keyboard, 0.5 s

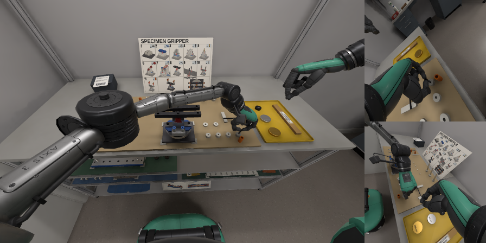R 375 253 349, -23 94 -25, -74 0 67, 0, tips 10 46 123, 21 48 123, 6 44 68, -10 41 60, -22 41 54. L 254 414 321, 3 100 0, -100 3 -4, 0, tips 18 -35 106, 19 -55 107, 7 -45 63, -10 -41 57, -22 -41 52. Base. Head -3 40. Camera 458, 1 74 67, 100 -1 0

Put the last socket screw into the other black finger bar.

L> r10 ring 0 -2 -1
